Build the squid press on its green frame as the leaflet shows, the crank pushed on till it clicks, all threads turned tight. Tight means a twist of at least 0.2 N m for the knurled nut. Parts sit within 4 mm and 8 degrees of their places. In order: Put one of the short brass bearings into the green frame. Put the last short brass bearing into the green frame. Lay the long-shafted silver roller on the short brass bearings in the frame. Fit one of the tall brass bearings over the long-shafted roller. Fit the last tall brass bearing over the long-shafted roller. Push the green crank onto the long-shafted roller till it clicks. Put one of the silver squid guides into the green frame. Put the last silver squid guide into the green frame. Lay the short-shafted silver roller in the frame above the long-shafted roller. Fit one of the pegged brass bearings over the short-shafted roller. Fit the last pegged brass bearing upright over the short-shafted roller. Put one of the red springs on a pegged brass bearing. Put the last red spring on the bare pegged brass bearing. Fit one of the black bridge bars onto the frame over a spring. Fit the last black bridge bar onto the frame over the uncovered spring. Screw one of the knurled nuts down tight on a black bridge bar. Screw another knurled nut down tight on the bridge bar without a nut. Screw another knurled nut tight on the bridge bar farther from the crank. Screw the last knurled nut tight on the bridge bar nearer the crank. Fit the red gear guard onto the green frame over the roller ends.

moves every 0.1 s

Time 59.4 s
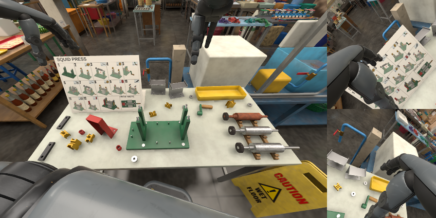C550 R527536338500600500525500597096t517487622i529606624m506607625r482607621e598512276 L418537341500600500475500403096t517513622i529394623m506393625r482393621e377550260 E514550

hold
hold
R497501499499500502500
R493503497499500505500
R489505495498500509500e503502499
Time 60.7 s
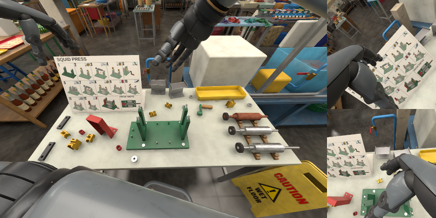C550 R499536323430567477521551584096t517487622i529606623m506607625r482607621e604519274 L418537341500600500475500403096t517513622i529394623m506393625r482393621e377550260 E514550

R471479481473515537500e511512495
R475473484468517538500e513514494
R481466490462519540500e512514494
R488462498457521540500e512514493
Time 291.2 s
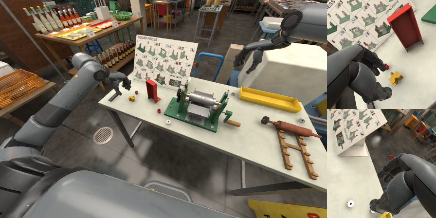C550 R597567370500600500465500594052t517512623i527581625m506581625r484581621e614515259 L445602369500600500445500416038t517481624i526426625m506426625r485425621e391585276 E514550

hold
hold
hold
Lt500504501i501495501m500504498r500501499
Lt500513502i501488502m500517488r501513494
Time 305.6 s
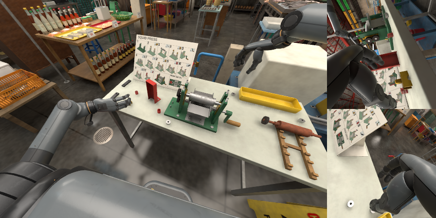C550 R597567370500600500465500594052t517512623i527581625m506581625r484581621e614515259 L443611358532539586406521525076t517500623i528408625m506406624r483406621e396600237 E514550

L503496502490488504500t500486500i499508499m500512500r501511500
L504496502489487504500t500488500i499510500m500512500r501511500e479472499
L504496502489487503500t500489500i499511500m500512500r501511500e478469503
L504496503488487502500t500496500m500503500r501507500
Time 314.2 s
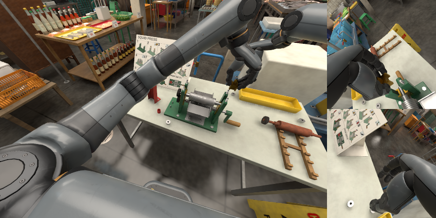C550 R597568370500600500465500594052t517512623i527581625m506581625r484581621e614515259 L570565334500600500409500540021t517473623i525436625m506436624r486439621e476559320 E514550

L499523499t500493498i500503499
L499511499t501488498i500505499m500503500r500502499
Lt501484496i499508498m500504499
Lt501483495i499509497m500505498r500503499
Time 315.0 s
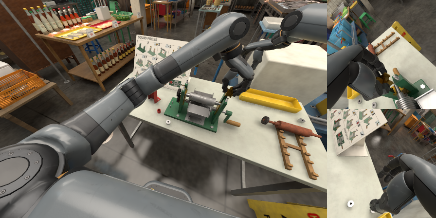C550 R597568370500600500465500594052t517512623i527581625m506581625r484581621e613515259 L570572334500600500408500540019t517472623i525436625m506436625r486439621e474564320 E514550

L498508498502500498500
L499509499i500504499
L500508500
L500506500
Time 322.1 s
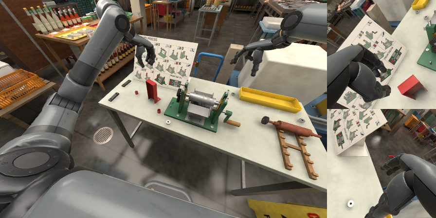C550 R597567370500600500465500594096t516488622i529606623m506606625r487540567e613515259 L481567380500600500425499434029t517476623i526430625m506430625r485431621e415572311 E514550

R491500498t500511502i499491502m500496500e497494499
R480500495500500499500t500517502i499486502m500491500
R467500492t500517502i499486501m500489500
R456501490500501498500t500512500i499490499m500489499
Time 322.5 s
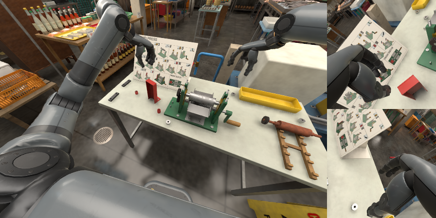C550 R591567369501600500465500594081t516500624i528595625m506600625r487540567e612512258 L481566380499600500425499434029t517476623i526430625m506430625r485431621e415572311 E514550

R450501489501501498500t500511500i499491500m500489500 L500500500
R449502489t500513500i499489500m500488500e490485501
R447502489501500499500t500512500i499488500m500488500
R447501488501500498500t500504500i499489500m500488500
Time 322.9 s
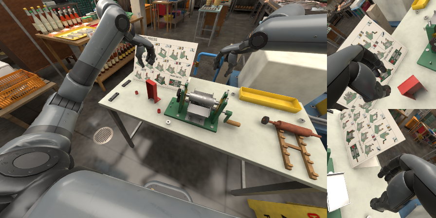C550 R567568364503600501466500594048t516517624i526579625m506583625r487540567e608506258 L481567380500600500424499434029t517476623i526430625m506430625r485431621e415572311 E514550

R448501488500501498500t500502500i500495500m500489500
R449501489500501498500t500502500i500497500m500495500e481485510
R448502489m500497500e478485511
R448502488501500499500t501503499i500497499r500500499e477487512
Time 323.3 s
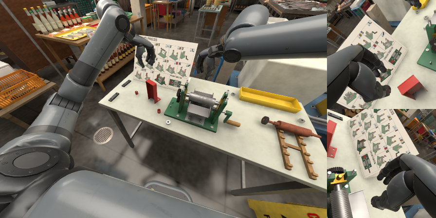C550 R545569359507600501467501594037t517520624i526573625m506574625r487540567e600500263 L481567380500600500425499434029t517476623i526430625m506430625r485431621e415572311 E514550

R448502488501501498500t500501500i500499500e475489513
R448501488m500499500e473490514
R448501489501500499500e471491514
R448501489501500498500r500500501e468491514
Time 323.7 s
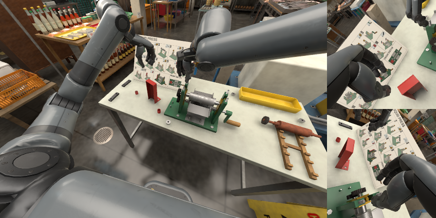C550 R526570355509600502468501595035t517521624i526572625m506573625r487540566e589495268 L481567380499600500424499434029t517476623i526430625m506430625r485431621e415572311 E514550

R448502488e465492514
R449504488500501498500
R453514489
R461526491501500499500
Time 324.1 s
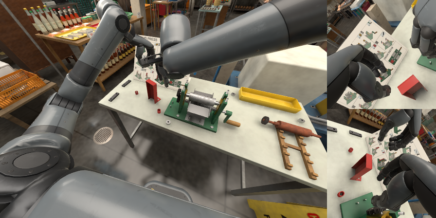C550 R501573350513599503469501595035t517521624i526572625m506572625r487540567e574493275 L481567380500600500425499434029t517476623i526430625m506430625r485431621e415572311 E514550

R477539495e477511516
R491547498e485516517
R499550499e492520518
R501546500e495521517
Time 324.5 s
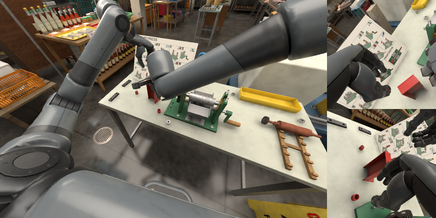C550 R495592348513599504469501595035t517521624i526572625m506572625r487540567e566500282 L481567380500600500425499434029t517476623i526430625m506430625r485431621e415572311 E514550

R501535500
R500524499
R500512499
hold
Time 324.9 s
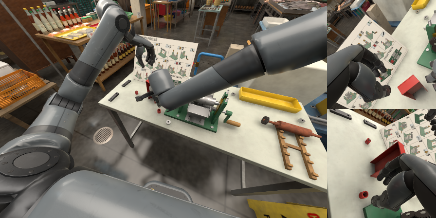C550 R495603348513599504469501595035t517521624i526572625m506572625r487540567e565506287 L481567380500600500425499434029t517476623i526430625m506430625r485431621e415572311 E514550

hold
hold
R501507500
R501515500500501499500
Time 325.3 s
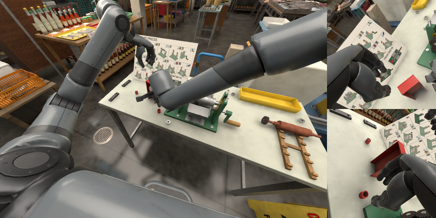C550 R495604348513599504469500595035t517521624i526572625m506572625r487540567e565506287 L481567380500600500425500434029t517476623i526430625m506430625r485431621e415572311 E514550

R502524501
R502529501e497517510
R501528500e497517509
R501522500e498515507
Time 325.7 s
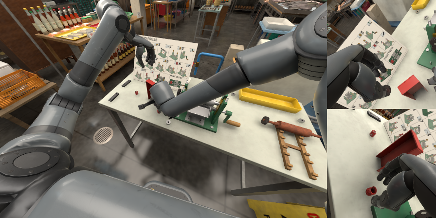C550 R495615348514599504470501595035t517521624i526572625m506572625r487540567e564513291 L481567380500600500425499434029t517476623i526430625m506430625r485431621e415572311 E514550

R500517500e499512505
R500512500
R500507499
hold
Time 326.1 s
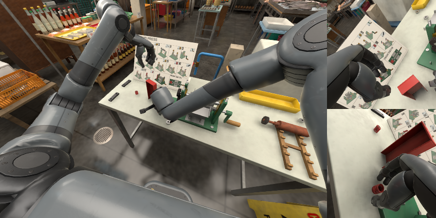C550 R496620348514599504470501595035t517521624i526572625m506572625r487540567e563517293 L481567380500600500424499434029t517476623i526430625m506430625r485431621e415572311 E514550

hold
Rt500504500i500496500m500497500
Rt500509500i499491500m500491500
Rt500513500i499488500m500488500
Rt500503499i500498499m500499499r500500499
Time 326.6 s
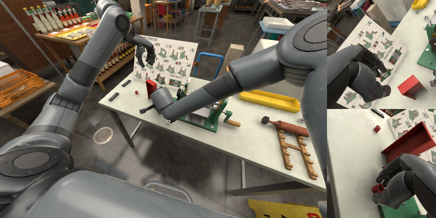C550 R496621348514599504470501595024t517526624i525566625m506567625r487540567e563517293 L481567380500600500424499434029t517476623i526430625m506430625r485431621e415572311 E514550

Rt501507498i500496499m500497499r500500498
Rt500500499i500499500m500498500r500501500
Rt500504500i500496500m500496500r500501500
Rt501507499i500495499m500496499r500500498
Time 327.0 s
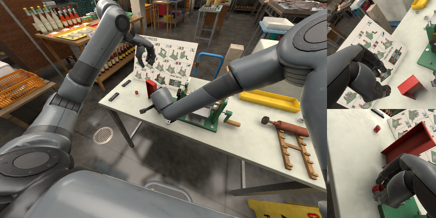C550 R496620348514599504470501595015t517531623i525563625m506563624r487540566e563517293 L481567380500600500424499434029t517476623i526430625m506430625r485431621e415572311 E514550

Rt501508498r500500497
Rt501508498i500496499r500500497
Ri500495499m500496499r500500497
Rt501508498r500500497
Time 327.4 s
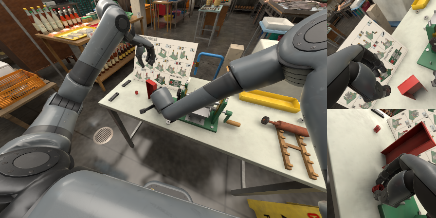C550 R496620348514599504470501595012t517532623i525561625m506562624r487541563e563517293 L481567380500600500424499434029t517476623i526430625m506430625r485431621e415572311 E514550

Rr500500497
R500498500r500500497
R501490500
R502480500t501509497m500496498r500501497
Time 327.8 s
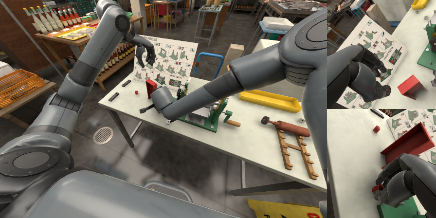C550 R496619348514599504470501595012t517532623i525561625m506562625r487541559e564516292 L481567380500600500424499434029t517476623i526430625m506430625r485431621e415572311 E514550

R505468500500497500500e508476488
R509459501500493500500e513470483
R515456501500488500500t501510497i500494498r500501499e521469478
R520457501500484500500e525471475
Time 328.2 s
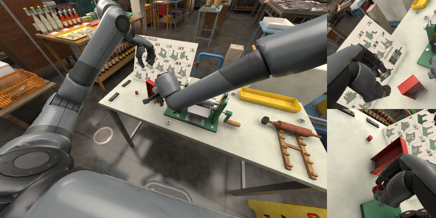C550 R499606349513599505463500593012t517533623i525561625m506562624r487542557e570505286 L481567380500600500425500434029t517476623i526430625m506430625r485431621e415572311 E514550

R523458502500482500500m500495498e524473473
R524458503500482500500t501511497e519473471
R525459503499482500500e515475471
R525457504500482499500e520485475
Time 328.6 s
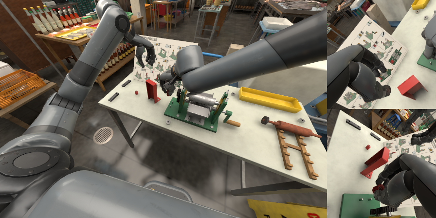C550 R510585350511599508438500578012t517533623i525561625m506562624r486542556e578494273 L481567380500600500424499434029t517476623i526430625m506430625r485431621e415572311 E514550

R524459503500482499500
R525460502500482499500
R526460502499482499500
R526462503499482499500
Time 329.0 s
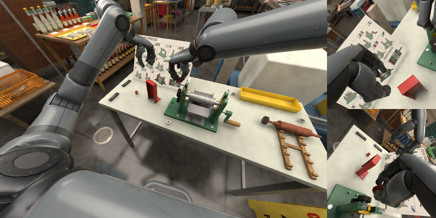C550 R519569351509599512421500562012t517533623i525561625m506562624r486542556e594498267 L481567380500600500424500434029t517476623i526430625m506430625r485431621e415572311 E514550

R523474502499482499500
R519489502499484500500
R513515502499491500500e508513504
R507535502500497499500e503509505
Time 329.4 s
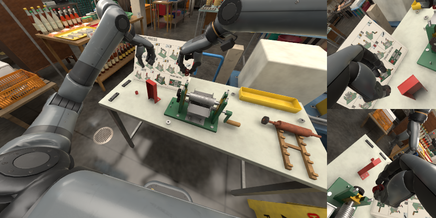C550 R527560352506599513409500541012t517533623i525561625m506562624r486542556e601506268 L481567380500600500424500434029t517476623i526430625m506430625r485431621e415572311 E514550

R502536500e501507505
R500525499e501505504
R499511499e500502502
hold
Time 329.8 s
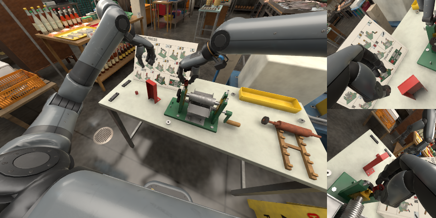C550 R529574352507599513408501540012t517533623i525561625m506562624r486542556e602508269 L481567380500600500425499434029t517476623i526430625m506430625r485431621e415572311 E514550

R500500500
hold
R500500500500500501500
R500502499499500502500
R500505499498500504500
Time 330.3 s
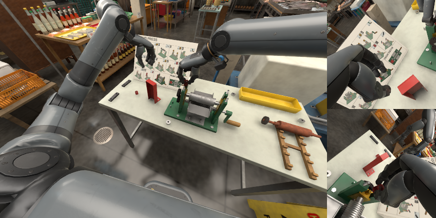C550 R528574352505599512408500540012t517533623i525561625m506562624r486542556e602509269 L481567380500600500424499434029t517476623i526430625m506430625r485431621e415572311 E514550

R501510499
R501513500
R500513499
R499511499
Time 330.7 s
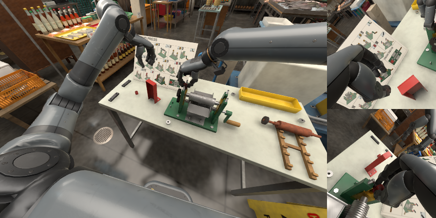C550 R528579352503599511408498540012t517533623i525561625m506562624r486542556e603511270 L481567380500600500424499434029t517476623i526430625m506430625r485431621e415572311 E514550

R499510500
R500509500
R501506500
hold
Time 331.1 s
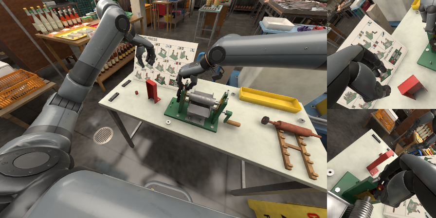C550 R528583352503599511408498540012t517533623i525561625m506562624r486542556e603512271 L481567380500600500424499434029t517476623i526430625m506430625r485431621e415572311 E514550

hold
hold
Lt500504501i500495501m500498500r500501500
Lt500515502i502483502m500489501r501512493
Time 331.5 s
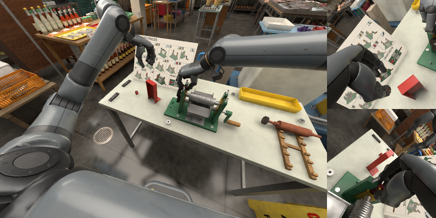C550 R528583352503599511408498540012t517533623i525561625m506562624r486542556e603512271 L481567380500600500424499434031t517477623i526429625m506430625r485431621e415572311 E514550

Lt500527501i502475501m500476502r502525477
Lt500531498i503471497m500469500r502527456
Lt500522497m500475498r501516459
Lr500504475
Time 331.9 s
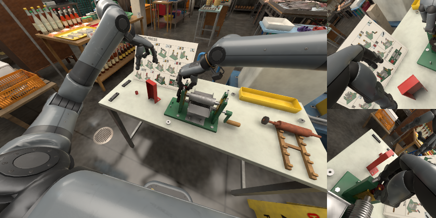C550 R528583352503599511408498540012t517533623i525561625m506562624r486542556e603512271 L481567380500600500425499434094t516509623i529397624m506398626r487461579e415572311 E514550

Rt500510498 Lr500499489
Lr500499494
hold
Rt501508497m500496498
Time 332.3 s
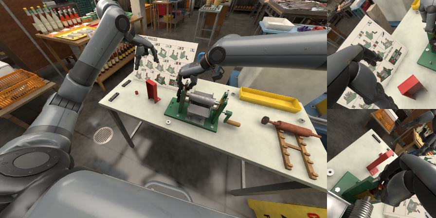C550 R528583352503599511409498540012t516533624i525561625m506562624r486542556e603512271 L481567380500600500424499434096t516512622i529394624m506393624r487460567e415572311 E514550

Rt501505498i500496499m500497499
Rt500502499i500498499m500499499
Rt500500501i500501500m500501500
Rt500499500i500501500
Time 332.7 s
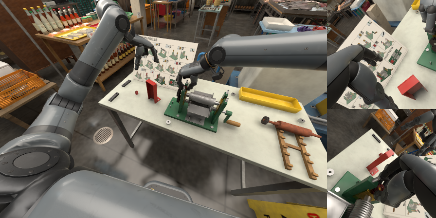C550 R528583352503599511408498540014t516531624i525562625m506563624r486542556e603512271 L481567380500600500424499434096t516512622i529394624m506393624r487460567e415572311 E514550

Rt500499500i500502500m500502500
Rt500498500i500502500m500502500
Rt500495500i500505500m500504500r500500501
Ri500505500m500504500r500499505
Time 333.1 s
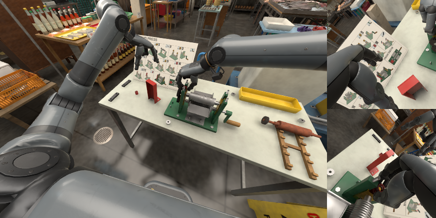C550 R528583352503599511408498540021t516528624i525566625m506566624r486542557e603512271 L481567380500600500424499434096t516512622i529394624m506393624r487460567e415572311 E514550

hold
Rr500499505
R500499500t501499500r500499505 Lt500493501i500501500m500502500
R500492500r500499505e498495498 L497503501t500488501i499507501m500507500
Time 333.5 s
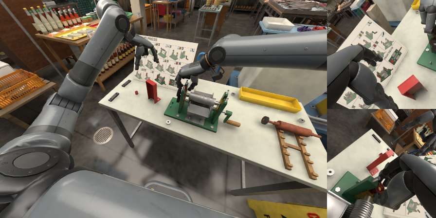C550 R528582352503599511408498540026t517526624i525568625m506568624r487541564e603512271 L481567380500600500424500434096t517508623i529396624m506395624r487460567e415572311 E514550

R500482500e498492496 L494508502501499501500t500484501i499512501m500512500
R502470500e501492493 L492512502t500487500i499514500m500512500
R506460500e503492491 L491513502501498501500t500487500i499512500m500512500
R516464499499505500500e506491486 L489516504502498501500t500486500i499512500m500512500
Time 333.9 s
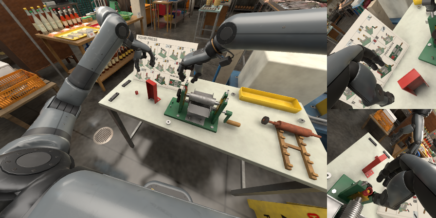C550 R530569352503599511409498541026t517526624i525568625m506568624r487540566e604509268 L477572381498600501426500433063t517491623i527412625m506410624r487460567e413574309 E514550

R527475500498511500500e509492482 L486521505502497502500t500486500i499513500m500512500
R538489500497515501500e512495479 L484523505502497502500t500495500i499512500m500512500
R545497500498516501500e514498477 L484524505502497502500t500498500i500505500m500511500
R549502500498517501500e515500476 L484524506502497502500t500499500i500505500m500505500
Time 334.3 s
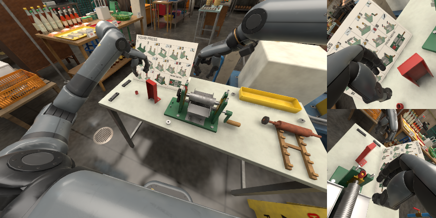C550 R547564352503600507420498560026t517526624i525568625m506568624r487540566e609506259 L470582383495600504429499430041t517482623i526425625m506425625r487460567e409578304 E514550

R549503499497518501500e514501478 L484524506502497502500t500498500m500504500
R550503500497518501500e513502479 L483524506502497502500t500501500i500501500m500501500
R549503500498517501500e511503480 L483524505502497502500t501493499i500503499m500505499r500500499
R548503500498517501500e510504481 L484523505502497502500t501500500i500501500m500501500r500500501
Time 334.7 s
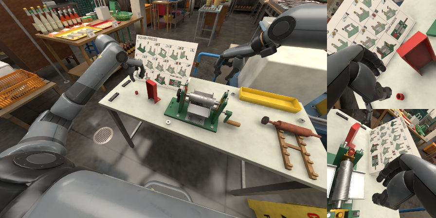C550 R569566351502600503439499579026t517526624i525568625m506568624r487540566e614507250 L463593386492599506432499426034t517478623i526428624m506429624r487460566e405582299 E514550

R549502499498517501500e509504483 L485522505502497502500t501492499i500504499m500503499r500500499
R548502499498517501500 L487519504t500501501i500499501m500499501r500500501
R544503500498516501500 L490515503501499501500
R535503500499512501500 L492511503501498501500
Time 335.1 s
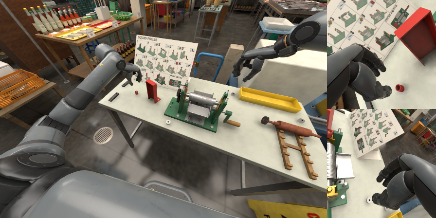C550 R588567351501600499459501591026t517526624i525568625m506568624r487540566e618510243 L458600388490599508434500425034t517478624i526428625m506428625r487460567e403584295 E514550

R524501500500508501500 L493510503501498501500m500499500
R513500500500505500500 L495507501
hold
L500499500
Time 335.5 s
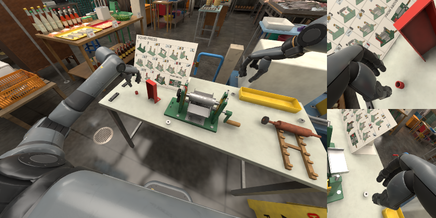C550 R593567351500600499465501594026t517526624i525568625m506568624r487540566e619511241 L456602388489599509435500424035t517479624i526427625m506427625r487460567e403585294 E514550

hold
hold
L500506500
L500513501
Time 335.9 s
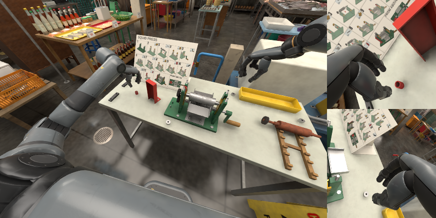C550 R593567351500600499465501594026t517526624i525568625m506568624r487540566e619511242 L456604389489599509435500424035t517479624i526427625m506427625r487460567e403585294 E514550

L500523501500500501500
L500529501
L500529500
L500524500
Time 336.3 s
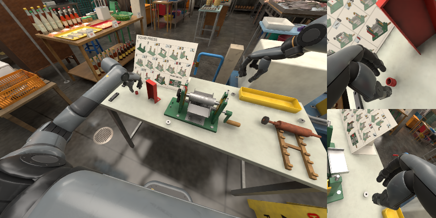C550 R593567351500600499465501594026t517526624i525568625m506568624r487540566e619511241 L456615389488599508435499424035t517479624i526427625m506427625r487460567e404589292 E514550

L500518500
L500513500
L500508500
hold
